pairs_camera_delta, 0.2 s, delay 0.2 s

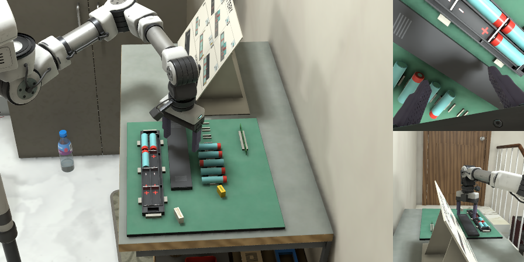R -41 23 1643, -3 76 65, -82 -40 42, 82. Camera 1115, 2 -78 -63

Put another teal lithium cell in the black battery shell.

position x=+72 y=-12 z=+25 rotation rx=-0.2 ry=-29.3 rz=-25.0
